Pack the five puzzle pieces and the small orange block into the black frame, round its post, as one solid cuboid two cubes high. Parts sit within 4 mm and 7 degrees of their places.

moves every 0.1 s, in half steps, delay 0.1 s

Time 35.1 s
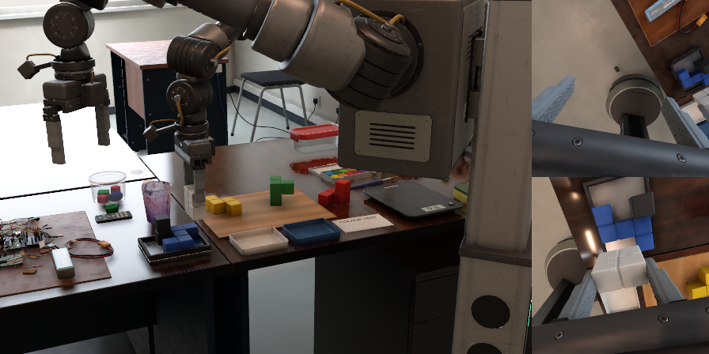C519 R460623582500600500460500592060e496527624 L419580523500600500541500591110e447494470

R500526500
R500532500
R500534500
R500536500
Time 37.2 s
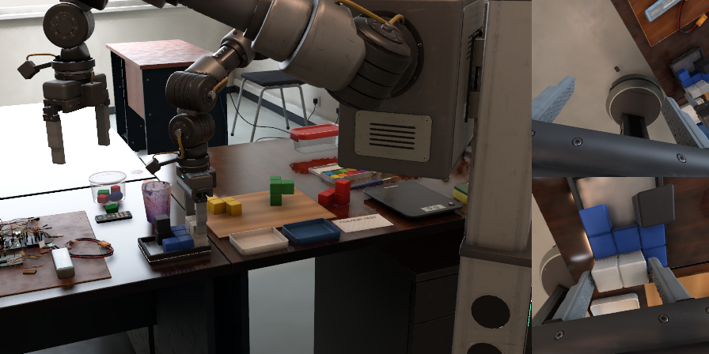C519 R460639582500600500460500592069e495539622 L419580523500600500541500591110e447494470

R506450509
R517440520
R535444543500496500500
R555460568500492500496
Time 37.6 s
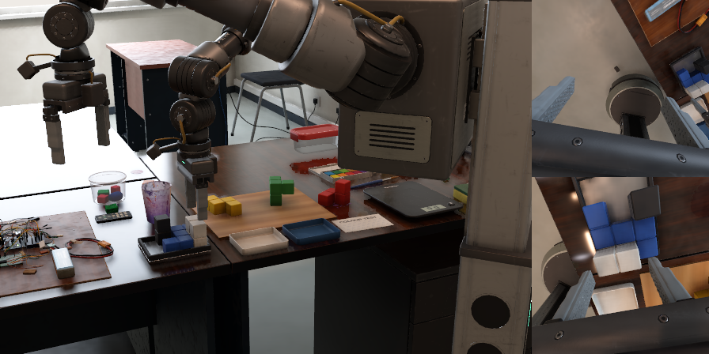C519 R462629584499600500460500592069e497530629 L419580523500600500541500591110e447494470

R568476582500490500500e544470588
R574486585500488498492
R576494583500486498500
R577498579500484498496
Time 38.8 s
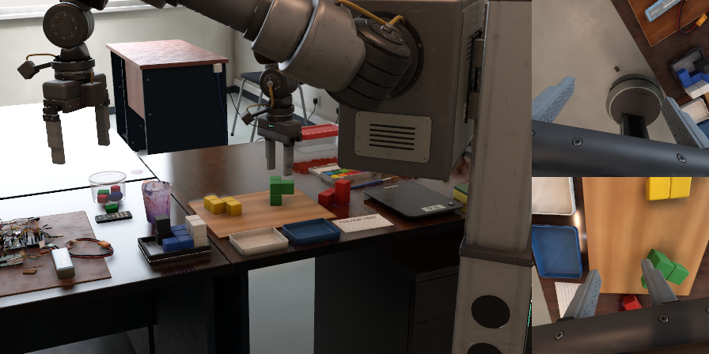C519 R511624631500600500435500576052e541524677 L419580523500600500541500591110e447494470

R596500558500486500500e611506547
R598502555502486498500
R597504551500486498500
R595508548500486500500
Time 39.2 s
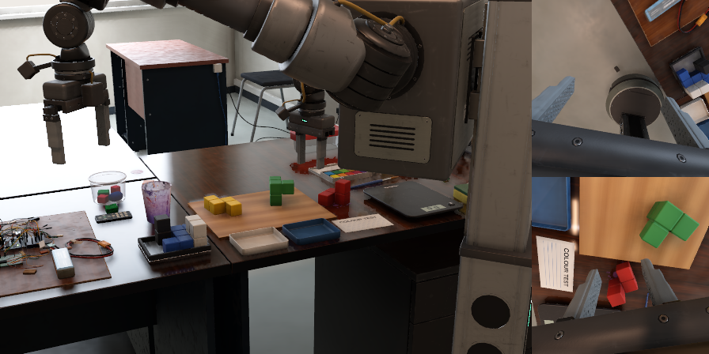C519 R531624642500600500427500569052e565526686 L419580523500600500541500591110e447494470

R583516539500486500500e614536516
R566524530502488500500e593540510
R539530518502492500500e553532504
R515530508500494500500e516516501
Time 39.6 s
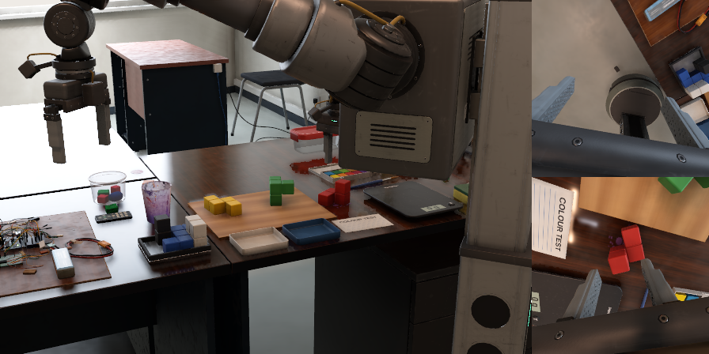C519 R547629650499600500421499562052e585533689 L420580523500600500541500591110e447494470

R502518502e498508502
hold
R500500500
hold
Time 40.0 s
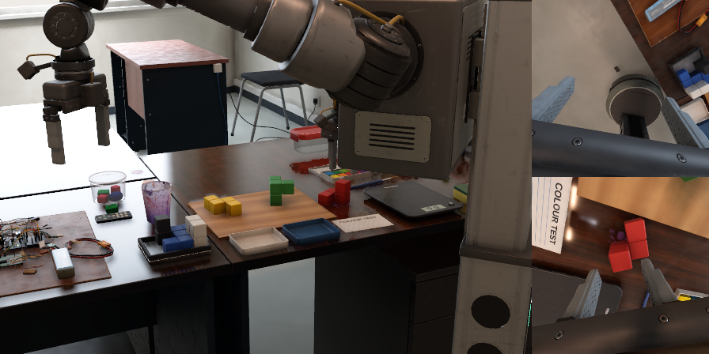C519 R547631650500600500420500560052e586534689 L419580523500600500541500591110e447494470

hold
R498514500e494514501 Le500498500
R498528500e492526499
R500536500e492528499 Le500502500
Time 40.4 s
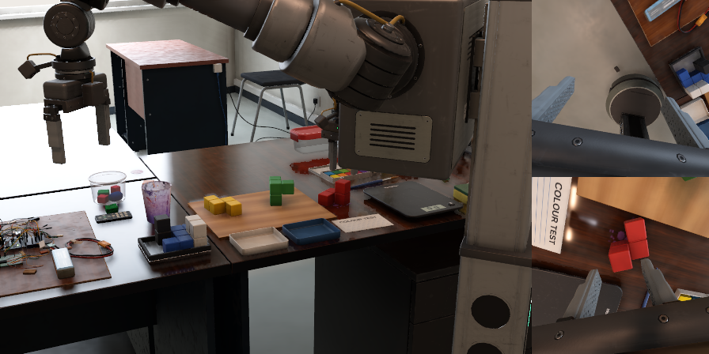C519 R547634650500600500420500560052e585536689 L419580523500600500541500591110e447495470

R500534500e495524497
R500530500500500500500
R502530500
R500518500
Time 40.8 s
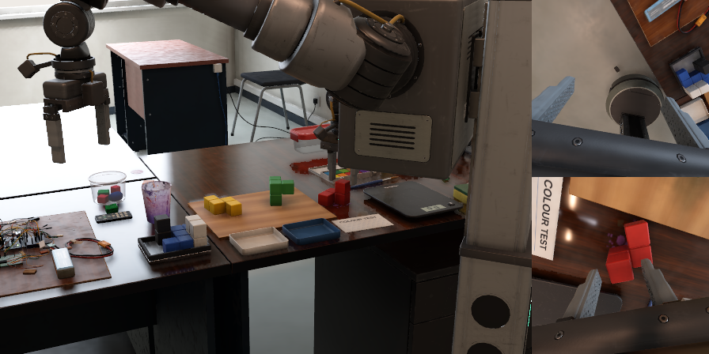C519 R547640651500600500420500560052e584540689 L419580523500600500541500591110e447494470

R500512498
hold
hold
hold
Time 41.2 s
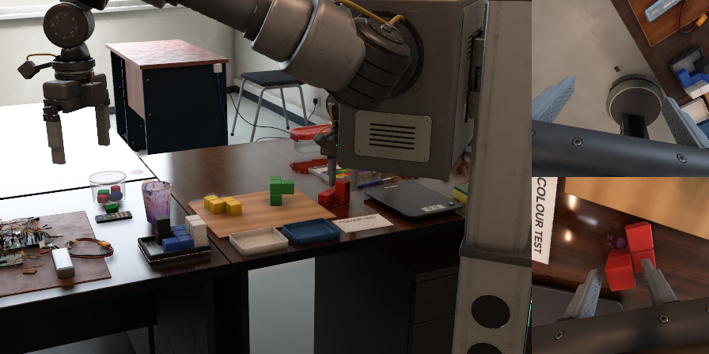C519 R547642650500600500420500560052e583541689 L419580523500600500541500591110e447494470

R500500500500500500460
R500500500500500500460
R500500500500500500460
R500498500500500500460
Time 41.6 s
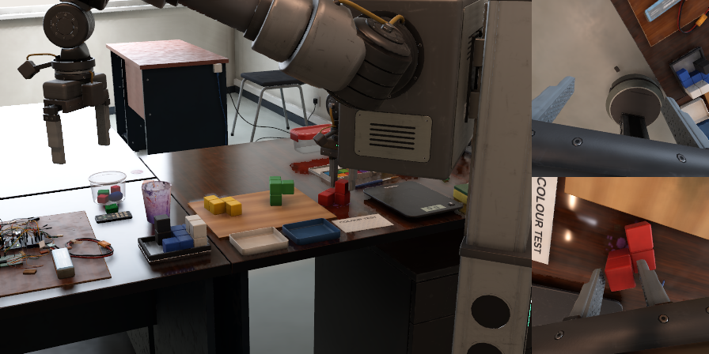C519 R547642650500600500420500560030e583541689 L419580523500600500541500591110e447494470

R500498500500500500470
hold
R500500500
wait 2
R500484500
R500466498500498500500
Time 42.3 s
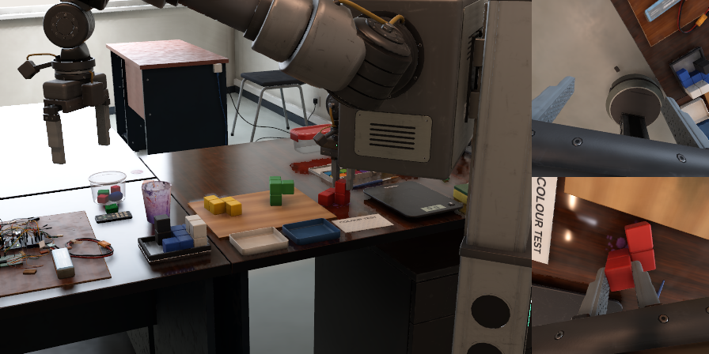C519 R547641651500600500420500560029e584541689 L419580523500600500541500591110e447494470

R491444497500488500500
R481430493502474500500
R457424485502460500500
R433426476500448498500
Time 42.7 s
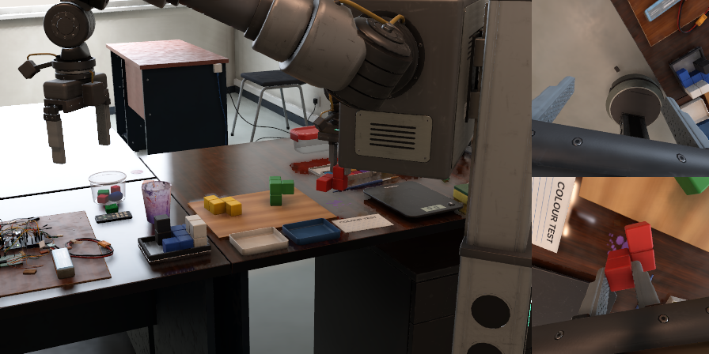C519 R541626648499600500409499542029e581534689 L420580523500600500541500591110e447494470

R414438469500442498500e401450487
R405452464500442500500e391456477
R401464461500444500500e390464471
R400470457500442500500e393472466
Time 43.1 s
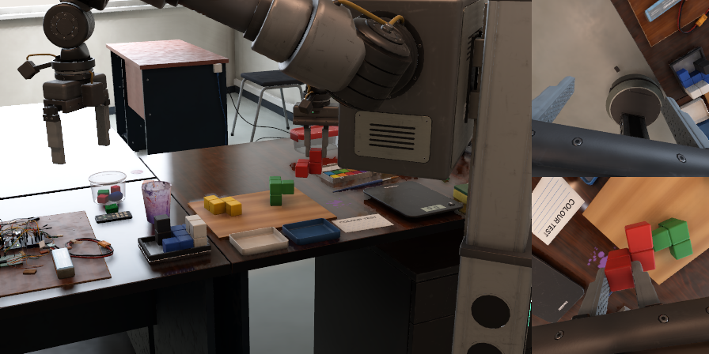C519 R524617642500600500400500506029e559525685 L419580523500600500541500591110e447494470

R400478455500444500500e396478460
R399486453500444502500e404482456
R399490449500444502500
R401492449500442500500
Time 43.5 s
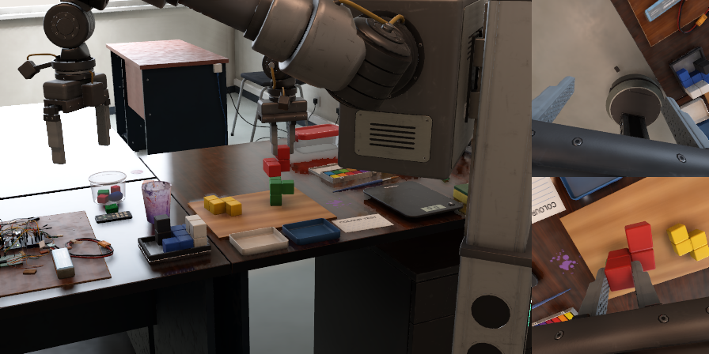C519 R503614632500600500406500466029e538522675 L419580523500600500541500591110e447494470

R402494447500442500500
R402496443498442502500
R403498440498444502500
R403498440500444502500e423494423
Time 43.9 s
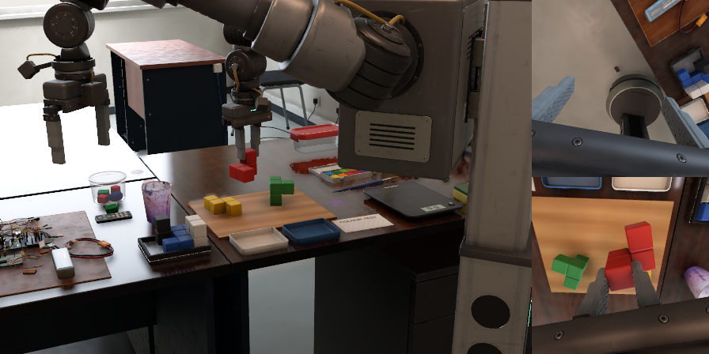C519 R483613621500600500428500431029e521521662 L419580523500600500541500591110e447494470

R405498440500444502500e428490418
R407500436500442502500e431490412
R408500433500442502500
R410498433500442502500
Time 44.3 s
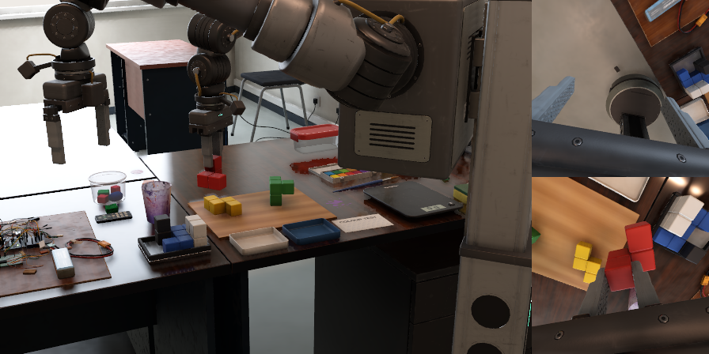C519 R463613607500600500462500408029e506519643 L419580523500600500541500591110e447494470

R412500433500442500500
R412500429500442500500
R413504427500442502500
R420510430500444502500
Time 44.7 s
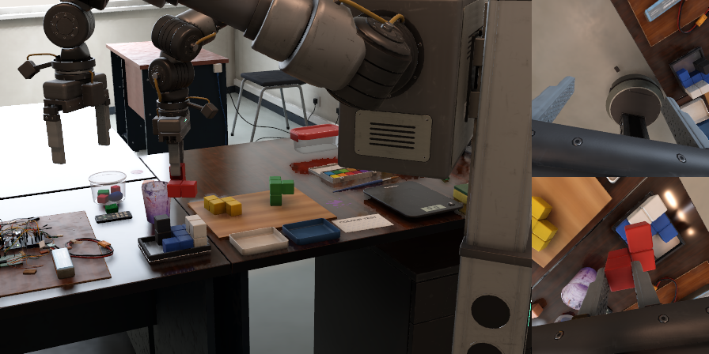C519 R445614593501600500502500400029e495521620 L419580523500600500541500591110e447494470

R434522440500446502500
R448532454500452502500
R472536476500466502500
R491532493500478500500
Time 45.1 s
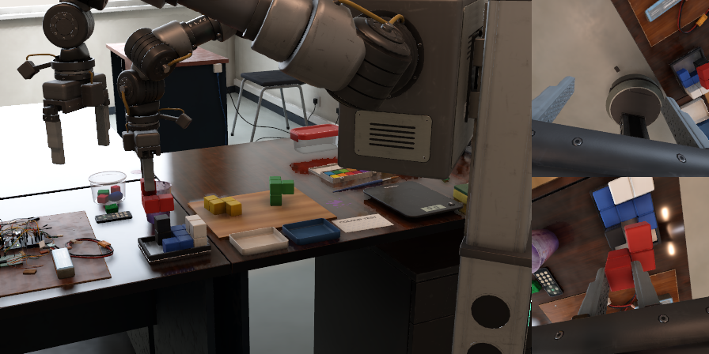C519 R434619583500600500535500406029e491527600 L419580523500600500541500591110e447494470

R500520502
R503508504500496500500
hold
hold
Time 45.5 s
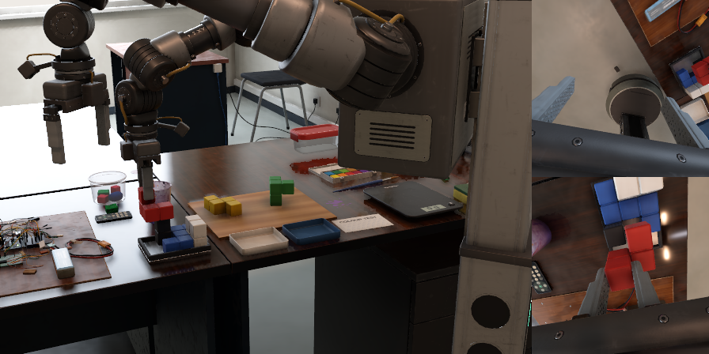C519 R434622583500600500540500408029e491529599 L419580523500600500541500591110e447494470

hold
R498504502
R498510502
R500520500e499524496
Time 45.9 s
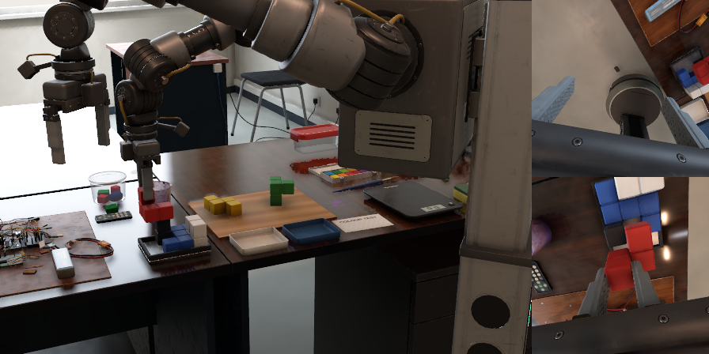C519 R434623583500600500539500408029e491530599 L419580523500600500541500591110e447494470

R500526500e499534496
R500532500e501538494
R500534500e501534492
R502536500
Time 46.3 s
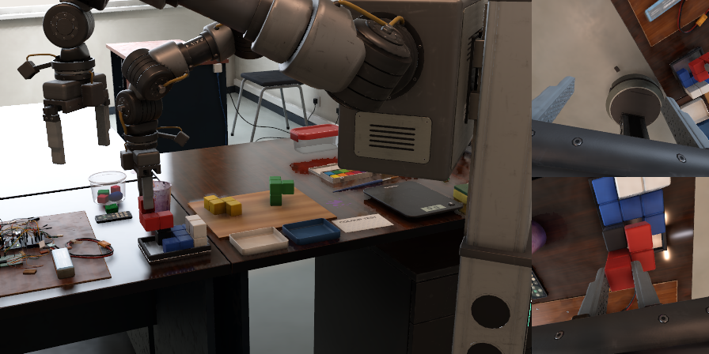C519 R434630583501600500539500408029e491537598 L419580523500600500541500591110e447495470

R500536500
R500536500
R500534500
R500528500
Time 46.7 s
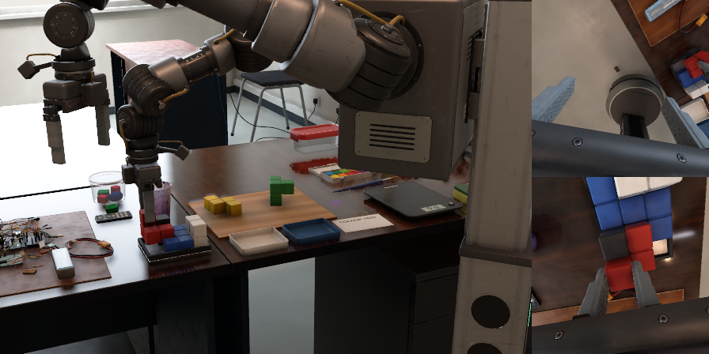C519 R434638583501600500540500408029e491543595 L419580523500600500541500591110e447494470

R500520500
R500512500
R500504500
hold
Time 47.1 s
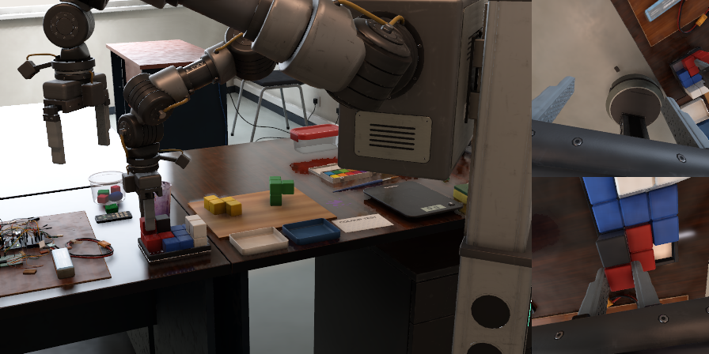C519 R434640583500600500540500408029e491546594 L419580523500600500541500591110e447494470

hold
R500500500498500500515
R500500500500500500509
hold
R502498500500500500500
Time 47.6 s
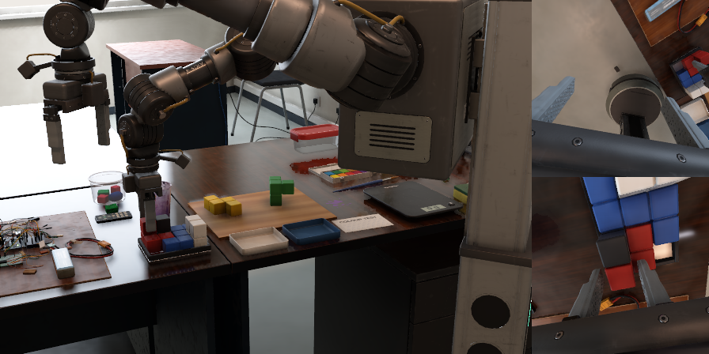C519 R434640583500600500540500408040e491546594 L419580523500600500541500591110e447494470

hold
hold
R500494500
R500480500
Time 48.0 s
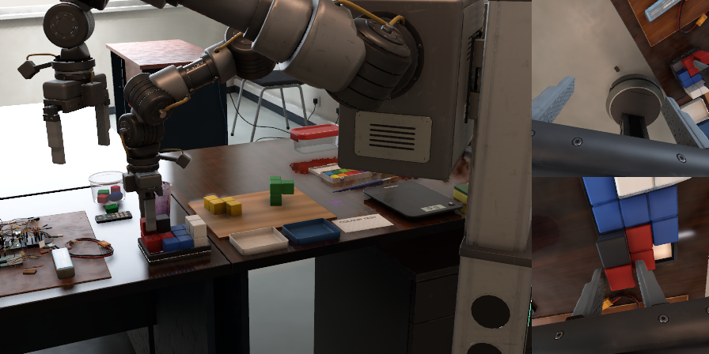C519 R434639583500600500540500408038e491545595 L419580523500600500541500591110e447494470

R503460504
R507444509
R518442525500506500500
R534452549500520500500
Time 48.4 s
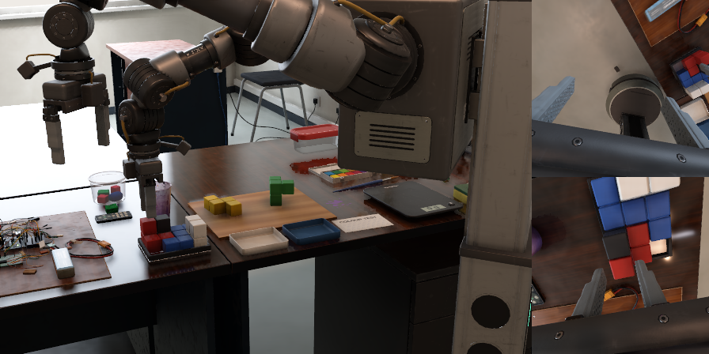C519 R436628587500600500536500407038e491536603 L419580523500600500541500591110e447494470

R547468567500536500511
R555480576498550500500
R557490576498558498521
R557494578500560498500
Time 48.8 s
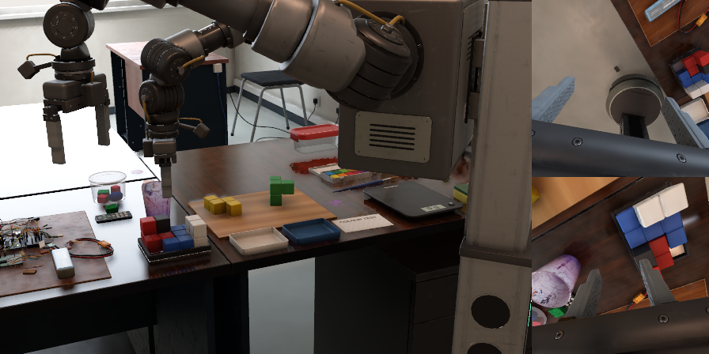C519 R446624600500600500506500400060e497531627 L419580523500600500541500591110e447494470

R554498574500560498512
R555500576500562500500
R557504578500560500511e550504583
R557508578500560500500e548492573
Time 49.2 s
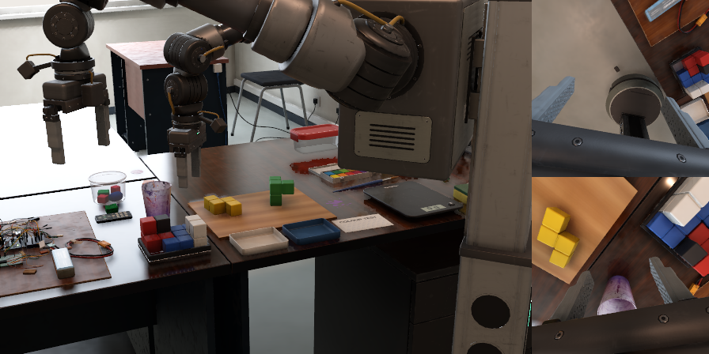C519 R457624616499600500464500407083e506532645 L419580523500600500541500591110e447495470

R555514576500562498500e549496567
R554522572500562498500
R548536563500556498500
R532540548500552500500
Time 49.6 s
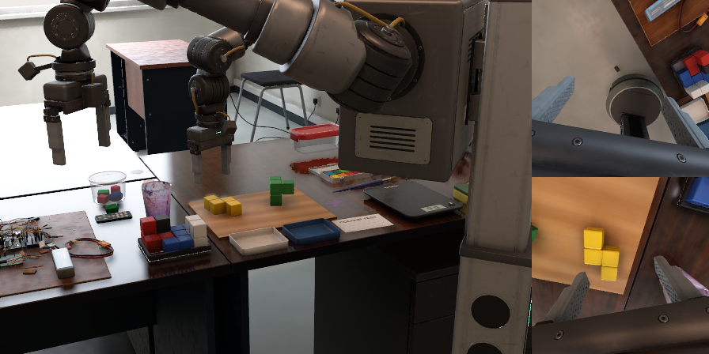C519 R468629631500600500428500431083e516534659 L419580523500600500541500591110e447495470

R521546531500544500500
R510540515500530500500
R503526504500516500500
hold
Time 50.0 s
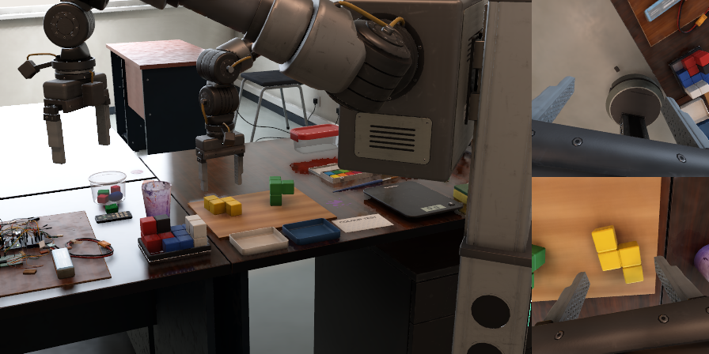C519 R471637635500600500414500449083e519541661 L419580523500600500541500591110e447495470

R500502498500502500500
hold
hold
R502514500
R502528498502500500500
